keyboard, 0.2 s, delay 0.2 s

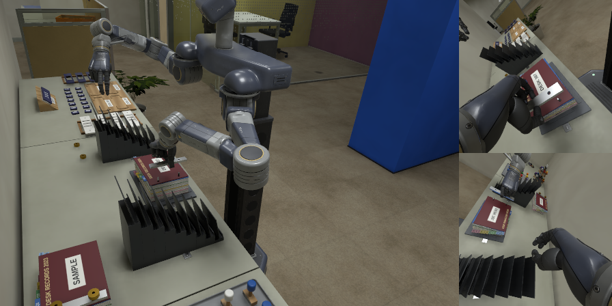R -463 469 1296, 0 100 0, 15 0 -99, 15, tips 19 56 117, 22 86 128, 4 86 125, -10 38 58, -21 38 54. L -180 645 1025, 0 100 0, 47 0 -88, 9, tips 18 -30 106, 18 -63 108, 6 -45 62, -10 -42 56, -22 -42 51. Base. Camera 795, 3 49 87, 100 -6 0

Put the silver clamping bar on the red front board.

L> f1 x9
